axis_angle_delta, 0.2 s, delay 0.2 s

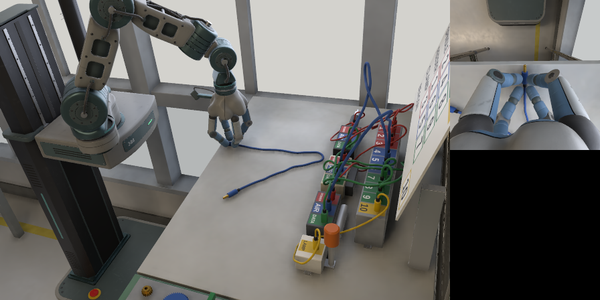R 463 67 884, -1 0 -100, 71 70 -1, 17, tips 0 -20 157, 18 0 157, 0 16 157, -18 0 156. Base. Camera 938 -900 1634, -37 72 -59, 92 38 -12

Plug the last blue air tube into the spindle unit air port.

position: -1.0 0.0 -0.6; rotation: 0.67 -0.72 -0.20 0.1; gripper: 1.6; thumb: 0.0 -0.1 0.0; index: -0.1 0.0 0.0; middle: 0.0 0.0 0.0; ring: 0.0 0.0 0.0
base: 0.0 0.0 0.0
